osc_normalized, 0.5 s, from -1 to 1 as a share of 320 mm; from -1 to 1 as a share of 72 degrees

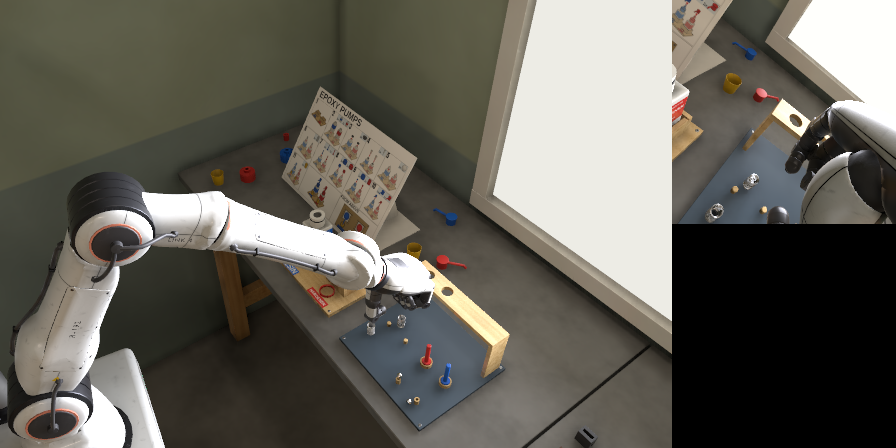R 713 8 945, 2 1 -100, 98 20 2, 26, tips 23 34 155, 24 99 156, 9 62 105, -14 57 94, -31 55 84. Base. Camera 241 -658 1942, 33 65 -68, 89 -46 -1

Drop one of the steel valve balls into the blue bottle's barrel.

[-0.046, -0.252, -0.100, 0.003, -0.003, 0.198, 0.63, 0.000, 0.000, 0.000, 0.000, 0.000, 0.000, 0.000, 0.000, 0.000, 0.000, 0.000, 0.000, 0.000, 0.000, 0.000, 0.000, 0.000, 0.000]
